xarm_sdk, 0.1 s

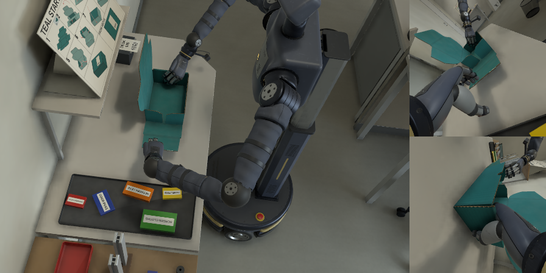R 474 -183 23, 57 6 -82, -6 100 3, 3, tips 13 36 124, 19 54 125, 5 54 123, -13 54 121, -27 53 109. L 466 270 88, 17 -18 -97, -3 98 -18, 73, tips 15 -3 125, 21 -91 125, 4 -91 125, -12 -91 122, -27 -91 108. Base. Camera 329 1092 1531, -3 -55 -83, -99 -10 10
right.set_servo_cartesian([473.9, -183.0, 22.9, 178.1, 34.6, -177.4])
right.set_gripper_position(30)
right.move_thumb(12.8, 35.8, 123.7)
right.move_index(19.5, 54.0, 124.9)
right.move_middle(4.6, 54.3, 123.4)
right.move_ring(-12.5, 53.7, 120.8)
right.move_little(-27.3, 53.0, 109.2)
left.set_servo_cartesian([466.2, 269.9, 87.7, -169.3, 9.1, -176.6])
left.set_gripper_position(646)
left.move_thumb(15.1, -2.9, 124.6)
left.move_index(20.9, -91.2, 125.0)
left.move_middle(4.3, -90.5, 125.4)
left.move_ring(-12.3, -90.9, 121.7)
left.move_little(-26.9, -91.4, 108.4)
base.move(0.0, 0.0, 0.0)

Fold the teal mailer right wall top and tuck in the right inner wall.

right.set_servo_cartesian([474.0, -184.9, 21.8, 178.0, 35.1, -177.4])
right.set_gripper_position(0)
right.move_thumb(18.2, 73.6, 103.7)
right.move_index(19.5, 33.4, 114.6)
right.move_middle(4.2, 48.8, 120.4)
right.move_ring(-12.0, 50.2, 119.3)
right.move_little(-26.8, 52.9, 108.4)
left.set_servo_cartesian([457.1, 286.9, 72.4, -166.6, 1.3, -177.3])
left.set_gripper_position(647)
left.move_thumb(15.2, -3.0, 124.6)
left.move_middle(4.4, -90.6, 125.0)
left.move_ring(-12.8, -91.6, 121.9)
left.move_little(-27.1, -92.2, 107.9)
